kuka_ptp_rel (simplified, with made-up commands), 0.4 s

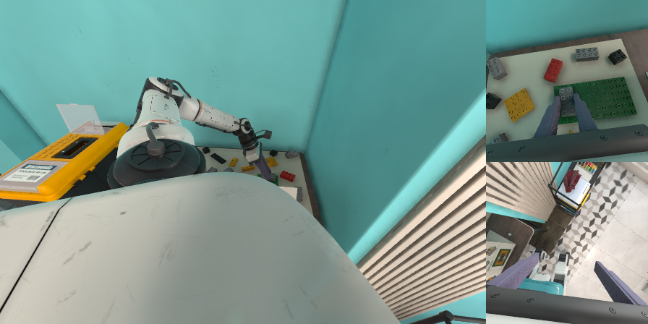R joints 133 39 -97 110 -51 98 -108, 343 -144 419, 0 0 -100, 0 -100 0, 128. L joints 85 97 -120 80 -52 39 -64, 369 608 52, 43 -18 -88, -39 -92 0, 30. Torso joints 378. Base. Head 73 40. Camera 94 82 607, 22 74 -64, 96 -29 0

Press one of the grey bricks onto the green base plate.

L: PTP_REL {A1 -0.38, A2 -1.04, A3 -1.45, A4 -1.22, A5 2.57, A6 -1.08, A7 -2.14}
L: GRIP(0.0)
